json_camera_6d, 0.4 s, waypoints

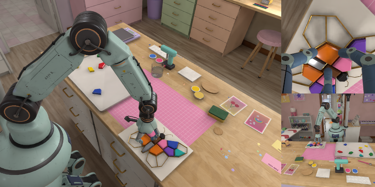R 25 211 981, -2 70 71, 67 -52 53, 47, tips 0 -32 147, 27 16 146, -27 15 146. Base. Camera 891, 2 -70 -71
{"arm": {"position": [0.025, 0.211, 0.981], "rotation": [-0.738, -0.491, 0.464, 0.675, -0.518, 0.525], "gripper": 0.047, "thumb": [0.000, -0.032, 0.147], "index": [0.027, 0.016, 0.146], "middle": [-0.027, 0.015, 0.146]}, "base": [0.000, 0.000, 0.000]}

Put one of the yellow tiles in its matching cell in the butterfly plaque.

{"arm": {"position": [-0.053, 0.113, 1.052], "rotation": [-0.597, -0.582, 0.552, 0.802, -0.415, 0.430], "gripper": 0.051, "thumb": [0.000, -0.033, 0.147], "index": [0.029, 0.017, 0.147], "middle": [-0.029, 0.017, 0.147]}, "base": [0.000, 0.000, 0.000]}
